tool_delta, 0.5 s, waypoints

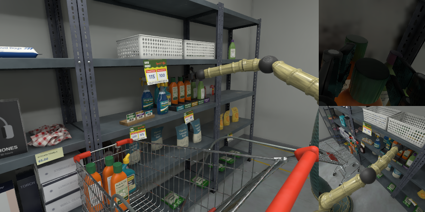R 255 98 1721, -39 14 91, 92 0 40, 58. Base. Camera 709, -1 21 98, 100 4 0

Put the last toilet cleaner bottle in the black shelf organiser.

R474557316500502499500 B500500500
